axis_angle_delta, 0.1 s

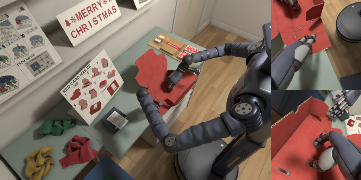R 470 -120 878, 15 0 -99, 18 98 2, 42, tips 14 23 123, 23 81 125, 6 79 125, -10 41 65, -21 40 59. L 516 210 927, -5 40 -92, 4 92 40, 30, tips 55 -104 74, 27 -143 97, 4 -154 102, -17 -142 101, -39 -121 88. Base. Camera 268 817 2033, 29 -53 -79, -88 -48 0

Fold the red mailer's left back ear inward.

right position: 0.0 -0.6 -1.1; rotation: -0.85 0.49 -0.17 1.2; gripper: 5.0; thumb: 0.0 -0.9 0.1; index: 0.0 -0.1 0.0; middle: 0.0 0.0 0.0; ring: 0.0 0.0 -0.1; little: 0.0 0.0 0.0
left position: 4.5 -0.5 -1.6; rotation: -0.90 -0.34 0.27 3.7; gripper: 3.0; thumb: 0.1 0.0 0.0; index: 0.0 0.0 0.0; middle: 0.0 0.0 0.0; ring: 0.0 -0.3 -0.4; little: -0.1 -0.2 -0.3
base: 0.0 0.0 0.0
